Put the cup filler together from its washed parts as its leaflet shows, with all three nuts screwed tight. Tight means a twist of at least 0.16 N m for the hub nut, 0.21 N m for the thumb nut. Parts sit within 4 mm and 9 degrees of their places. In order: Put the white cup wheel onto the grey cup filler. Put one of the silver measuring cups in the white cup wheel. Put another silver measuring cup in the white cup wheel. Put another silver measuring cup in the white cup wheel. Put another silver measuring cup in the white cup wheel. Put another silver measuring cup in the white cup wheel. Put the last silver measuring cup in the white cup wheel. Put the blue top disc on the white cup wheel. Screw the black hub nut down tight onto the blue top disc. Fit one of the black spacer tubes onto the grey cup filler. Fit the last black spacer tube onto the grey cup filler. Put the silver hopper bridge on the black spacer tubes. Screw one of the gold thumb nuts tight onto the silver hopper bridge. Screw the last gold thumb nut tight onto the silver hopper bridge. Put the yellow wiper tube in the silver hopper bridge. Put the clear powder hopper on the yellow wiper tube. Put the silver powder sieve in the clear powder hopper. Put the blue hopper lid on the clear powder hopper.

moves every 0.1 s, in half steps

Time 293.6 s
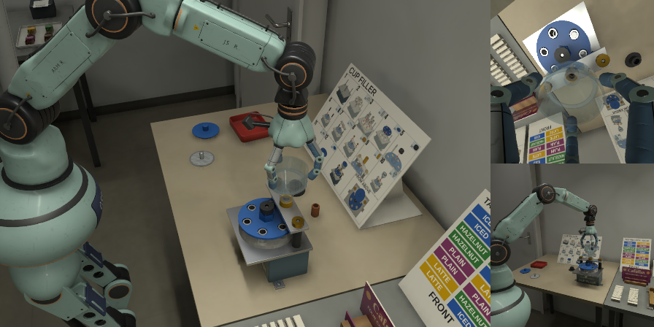C538 R524665453499600498564502576089t500445647i545525647m455525647e443578471

Rt500493500i507505500m493505500
Rt500494500m493505500
Rt500498500i504503500m495503500
Rt500501500m499501500
Rt500502500
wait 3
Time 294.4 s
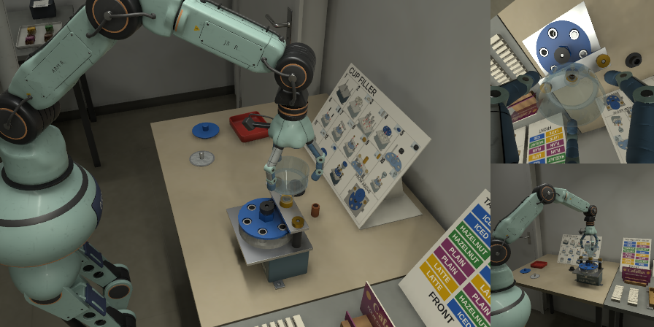C538 R524666453498600498564502576101t500441647i551529647m449529647e443578471

R498482501
R498462504502498499500
R490444517
R479440534500498500500
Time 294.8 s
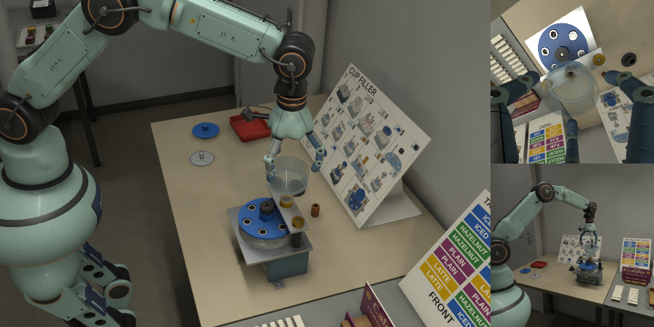C538 R523659455499600499564501577101t500442647i551529647m449529647e441575471

R465460558500496500500
R452490579500496500500t500505500i495498500m505497500
R447518585500496500500t500512500i490495500m510494500
R447538582501494502500i490495500
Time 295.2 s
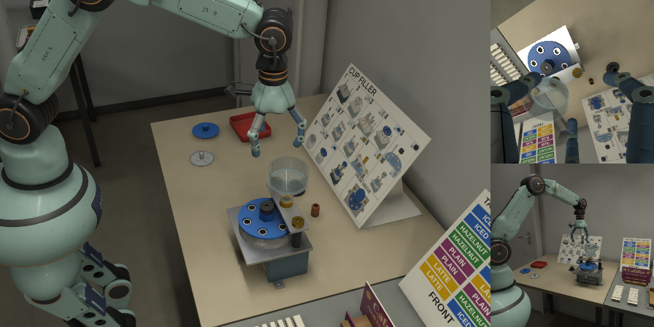C538 R514655470500600498562501579092t500446647i547527647m454527647e431566479

R451552580501494502500t500508500i490494500m510494500
R452556579501496502500t500505500i490494500m510494500
R453556576503496501500t500511500i490494500m510494500
R453558576502494499500t500512500i489494500m511494500
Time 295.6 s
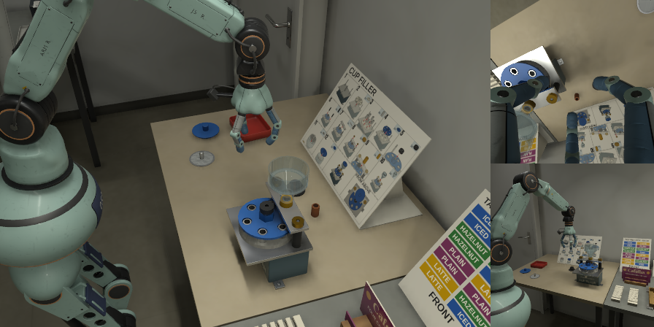C538 R503667487499600499559501581066t500457647i535520647m465520647e427563485

R453558576500494500500t500512500i489494500m511494500
R453558576501496502500t500513500i489494500m511494500
R451560577503496501500t500513500i490494500m510494500
R452560579502494499500t500506500i495497500m505497500
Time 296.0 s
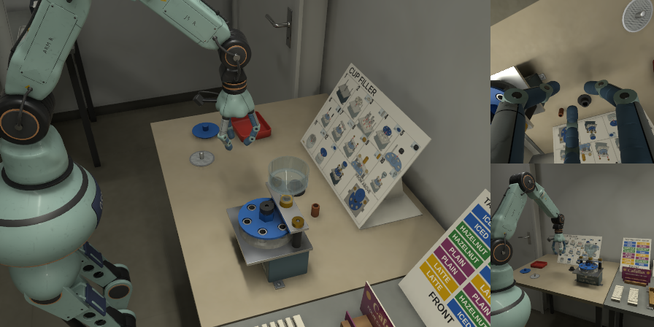C538 R492680504499600499555501583036t500474647i523513647m478513647e426563492

R451558577t500503499m502499499
R453558576503496501500t500506498i493496497m508496497
R453558576503494501500t500501500i499499500m501499500
R453560576500494500500t500505498i493496497m507496497
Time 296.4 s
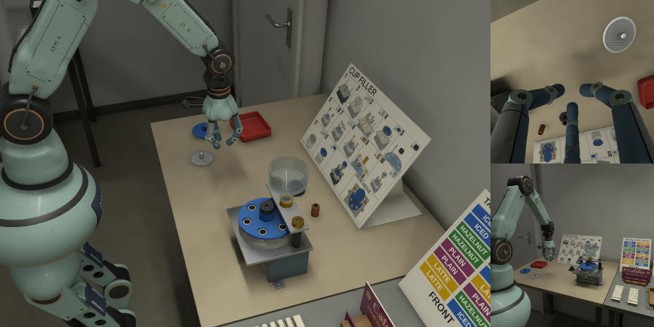C538 R482693521500600499552501585024t500480646i517510646m484510646e427566500

R454558578500494500500t500499501i501501501m498501501
R451558577503496501500
R453556573503496501500
R457552568502494499500i502501501
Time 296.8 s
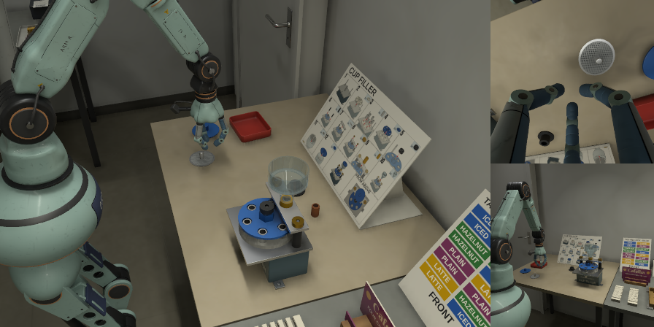C538 R471706537500600499549501587026t500479647i518510646m482510646e430571511

R463548559
R471542549503498501500
R479536534
R489528520
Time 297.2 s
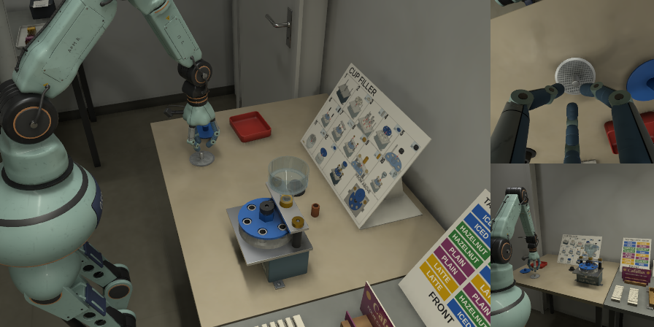C538 R465715548500600500547500588027t500479647i518511647m482511646e431577520

R496516508500498500500
hold
hold
hold
hold
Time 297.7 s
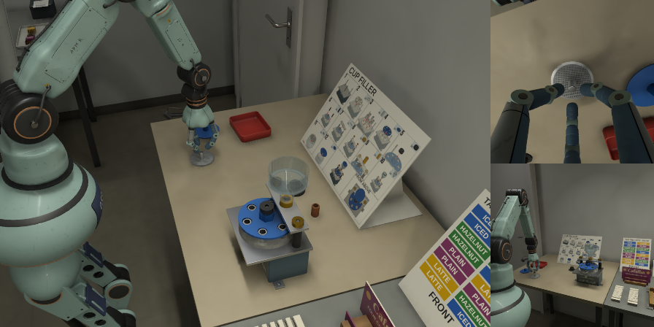C538 R464717549500600500546500589027t500479647i518511647m482511646e432578521

R500514500
R500530500
R500532500
R500526500
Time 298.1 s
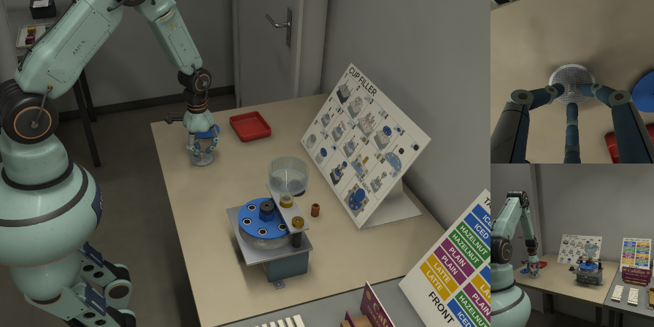C538 R464721549500600500546500589027t500479647i518511647m482511646e434582523

R500514500
hold
hold
Rt500505500i495497500m504498500
hold
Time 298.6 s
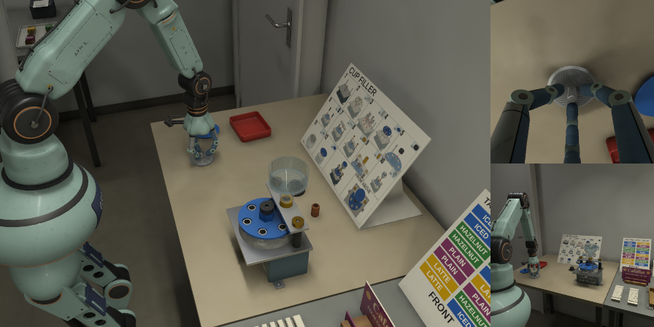C538 R464724549500600500546500589026t500479647i518511647m482511646e435583524

Rt500505500i495497500m504498500
Rt500505500i495497500m504497500
Rt500505500i495497500m504497500
Rt500505500i495497500m504497500
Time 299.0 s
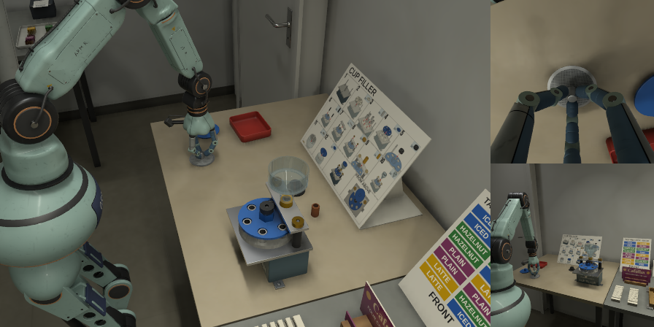C538 R464724549500600500546500589012t500486647i512507647m487507647e435583524

Rt500501500i499499499m502499500
Rt500505497i492496495m507496496
Rt500510494i486492491m513492492
Rt500515492i481489488m518490488
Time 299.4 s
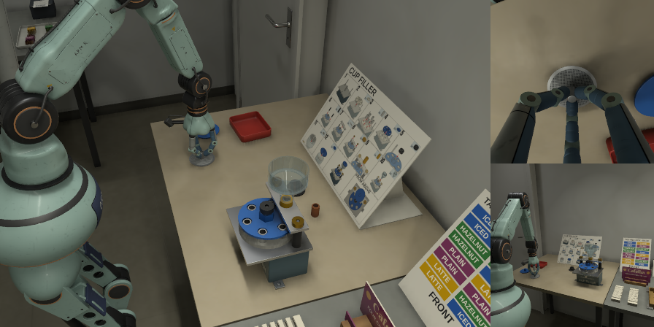C538 R464724549500600500546500589009t500488646i510506646m489506646e435583524

Rt500514493i482490489
Rt500513493i483490489
hold
hold
R504484495500502500500
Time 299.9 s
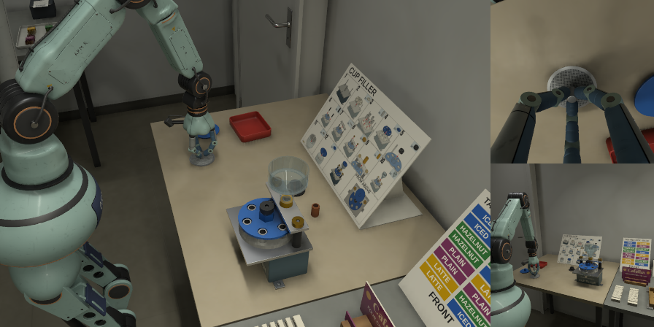C538 R464723549500600500546500589008t500488646i510506646m489506646e435583524

R506464488500504500500
R513444477500512500500
R521430466500518500500
R527420457500524500500
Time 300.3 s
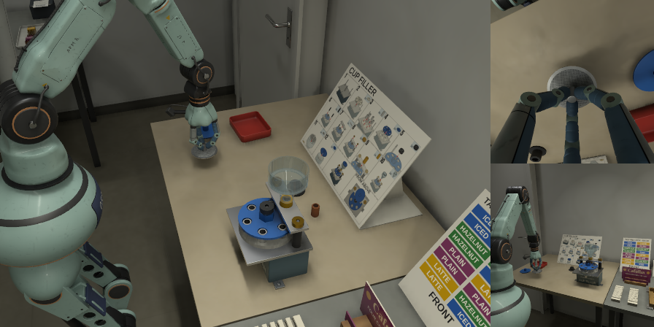C538 R468710543500600500555500583008t500488646i510506646m489506646e431575517

R529414451500528500500
R531412447500528500500
R531412447498528501500
R533410446498528501500
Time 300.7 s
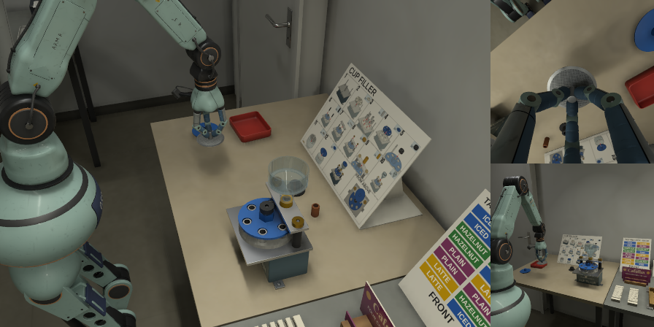C538 R474693533500600501570499571008t500488646i510506646m489506646e424565505

R533412446498528501500
R534412447500528500500
R533412449500528500500
R531412447498528501500
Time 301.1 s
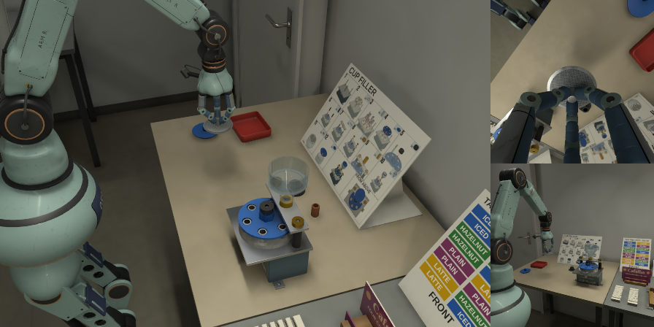C538 R482671520500600501585499552008t500488646i510506646m489506646e416558496

R535414445498528501500
R537418441498528501500
R539424437498528501500
R543432429497528499500
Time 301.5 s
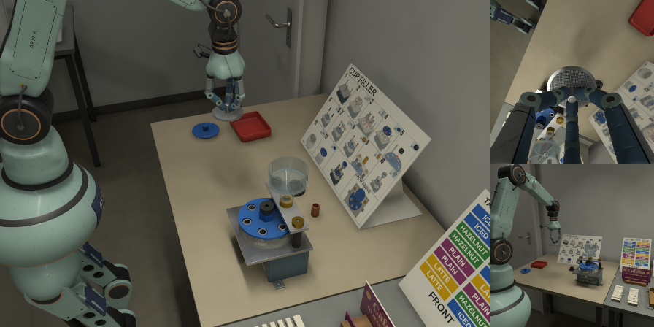C538 R490654507500600501594500533008t500488646i510506646m489506646e412556490

R546440425497528499500
R549452420500528500500
R553466415500528500500
R555482411498528501500
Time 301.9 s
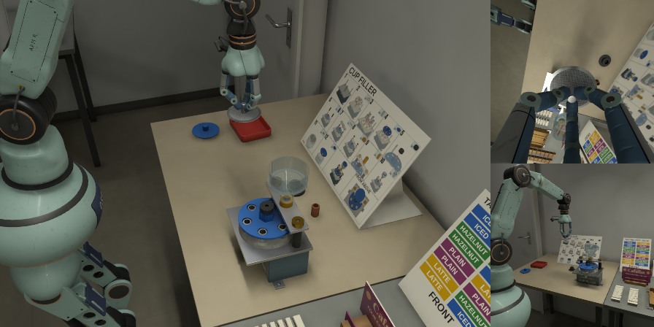C538 R501644489500600501599500512008t500488646i510506646m489506646e417557485

R557496410497528499500
R557510410499528498500
R555520411499528498500
R554524412499528498500
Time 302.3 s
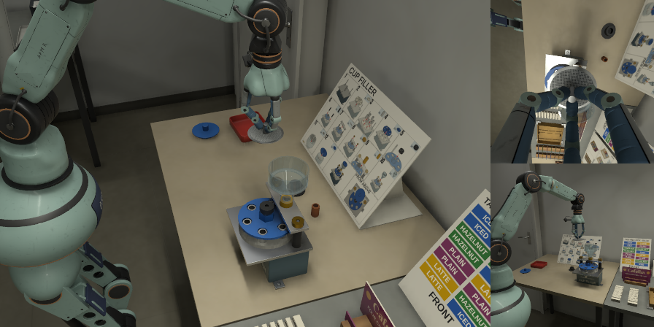C538 R514647469500600501600500491008t500488646i510506646m489506646e428564479

R551522419499524498500
R543520432499520498500
R535520445499518498500
R523522460497512499500
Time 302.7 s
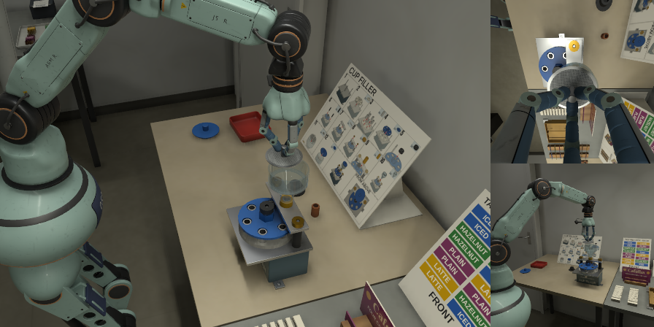C538 R522651455500600501597500476008t500488646i510506646m489506646e438572472

R516520477497506499500
R508512490
R502504496
Ri484490490
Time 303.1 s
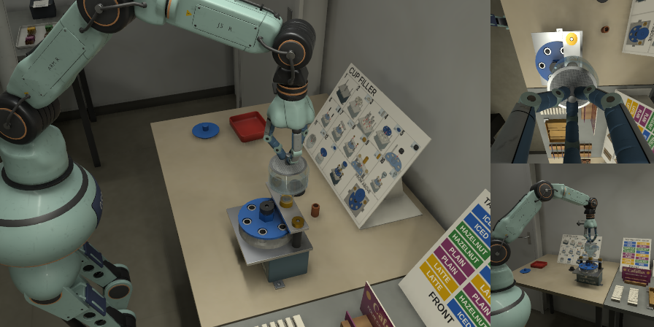C538 R524654453500600500597500474008t500488646i510506646m489506646e440575471

hold
hold
R501506502503500501500
R501512502
R501514502
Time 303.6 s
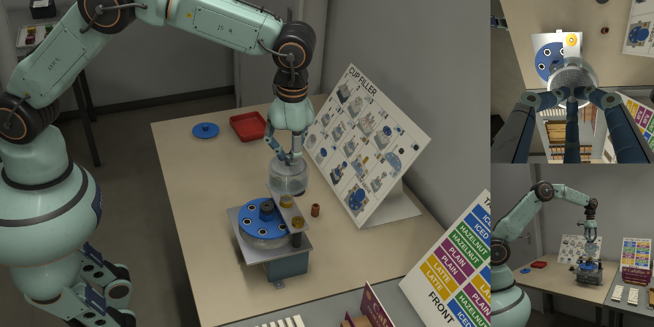C538 R524655453500600501597501474008t500488646i510506646m489506646e441575470

R501510502
R500508500
R500508500
R500506500
